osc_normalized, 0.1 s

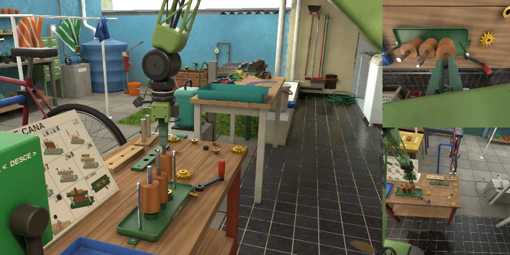R 753 95 183, 0 0 -100, 38 -92 0, 11. Base. Camera 252 892 524, 44 -85 -29, -89 -46 0

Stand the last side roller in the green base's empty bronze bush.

[-0.018, 0.005, -0.035, 0.000, 0.000, 0.000, 1.00, 0.000, 0.000, 0.000]
